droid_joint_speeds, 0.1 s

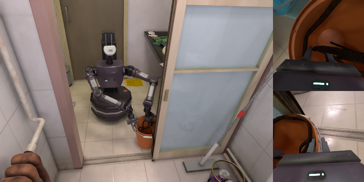R joints 64 -15 -92 49 -27 -42 -68, 601 235 241, 65 28 -70, 27 -95 -14, 20. L joints 80 55 -101 80 -73 -17 -25, 515 411 221, 6 25 -97, 64 -75 -16, 42. Torso joints 131. Camera 1818 22 1556, -82 13 -56, 13 99 4

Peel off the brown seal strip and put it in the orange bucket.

[0.00, 0.00, 0.00, 0.00, 0.00, 0.00, 0.00, 0.87, 0.14, 0.50, 0.17, 0.60, 0.28, -0.07, -0.29, 0.55, 0.000]
